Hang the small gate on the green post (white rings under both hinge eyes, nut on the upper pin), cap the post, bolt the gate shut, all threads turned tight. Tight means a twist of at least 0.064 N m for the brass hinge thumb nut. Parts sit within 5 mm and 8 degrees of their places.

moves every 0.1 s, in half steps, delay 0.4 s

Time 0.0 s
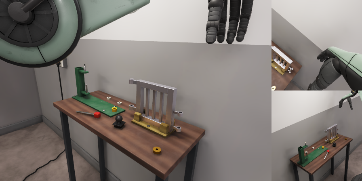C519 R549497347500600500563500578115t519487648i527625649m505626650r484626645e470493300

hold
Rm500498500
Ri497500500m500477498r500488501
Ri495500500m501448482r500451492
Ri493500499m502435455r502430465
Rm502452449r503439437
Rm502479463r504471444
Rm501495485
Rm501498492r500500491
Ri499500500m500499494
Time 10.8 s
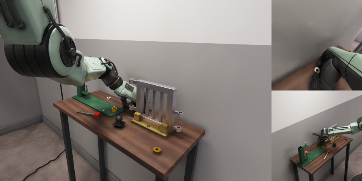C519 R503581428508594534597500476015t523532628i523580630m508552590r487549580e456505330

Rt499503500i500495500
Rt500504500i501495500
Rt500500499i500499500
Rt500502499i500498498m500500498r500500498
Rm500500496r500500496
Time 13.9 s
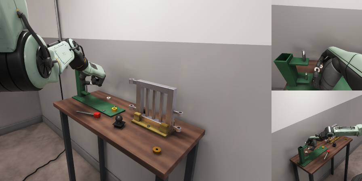C519 R447557449473585545586500551007t523537629i525572631m508554578r487551570e447509320

Rt500502499m500499501r500499501
Rm500499502r500499502
Rm500499503
hold
hold
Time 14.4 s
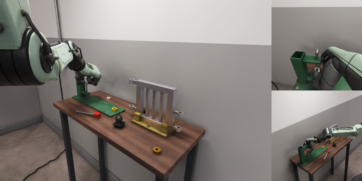C519 R439557455467583545581500559007t523537629i525572631m508554578r487551570e446507324

R500506498
R498514496
R496518498
R498520502
R500528502
R500536500
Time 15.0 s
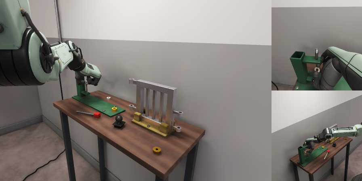C519 R439558455467583545581500559006t523537629i524572631m508552581r487550572e447508323

R500538498
R500532498
R500518500
hold
hold
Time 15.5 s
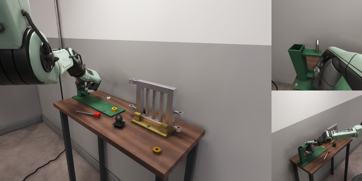C519 R438565455467583545581500559006t523537629i524571631m508552581r487550572e446507324

Rr500500501
Rt500501500i500499500
Rt500499500i500501500r500500499
Rr500500499
Rt500498500i500502500
hold
R500500500t500496500i500503500
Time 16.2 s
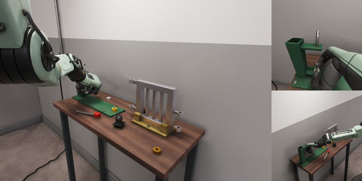C519 R438569455467583545581500559006t523537628i524572631m508552581r487550572e446507325

Rt500494501i499508500m500500503r500499503
Rt500493500i499510499m500500505r500499505
Rt500496500m500500506r500499506
Rt500499500i499504500m500500505r500500505
Rt500501500i499501500
R504498498500498500500
R515490489498490496500
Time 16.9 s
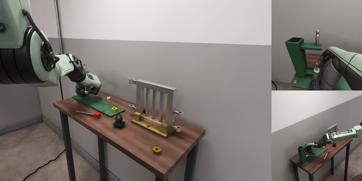C519 R438570455467583545581500559015t523531629i524578631m508552583r487549573e446507325

R528482478494482495500
R536478469491474493500
R535482467491470491500
R534486471491470489500
R530492471489468489500
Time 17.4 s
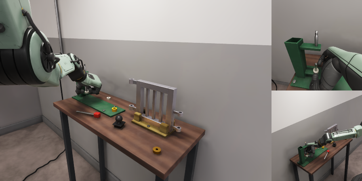C519 R440569454467584543579500562020t522529629i523583630m508552589r487549579e447508324

R524498476491468487500
R520504478493468485500
R517508483491468485500
R515510487493470485500
R511510493495470482500
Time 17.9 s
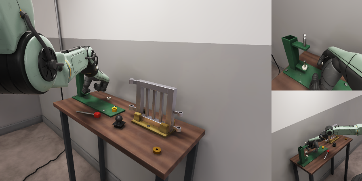C519 R449565444465590525559500581020t522529629i523583630m508552589r487549579e451509317

R512510501495468482500
R513506507495468484500
R513506511497470482500
R513504517499470482500
R514504521499470482500
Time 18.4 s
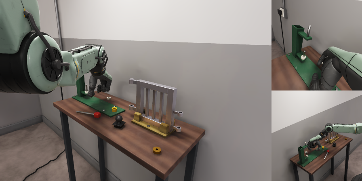C519 R454567439475596510532499595020t522529629i523583630m508552589r487549579e453509318

R514502525499470482500
R512502527501470484500
R515502531503470484500
R515502533505470482500
R515500533505468482500
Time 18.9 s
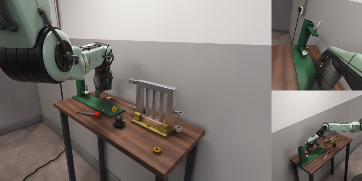C519 R458569442488599501505499600020t522529629i523583630m508552589r487549579e455506327

R515502531505468484500
R515506533505470488500
R515512533505470490500
R512522527504474496500
R509530517498482504500
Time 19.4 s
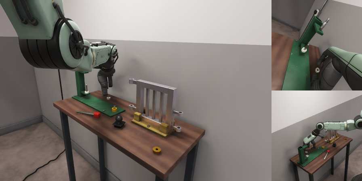C519 R463569451507600502472500596020t522529629i523583630m508552589r487549579e458502338

R507520507
R502504502500498502500
hold
hold
hold
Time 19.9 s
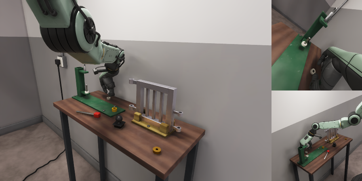C519 R467575459512599507449500586020t522529629i523583630m508552589r487549579e463494351

hold
R500512502
R500522500
R500522500
R500520500
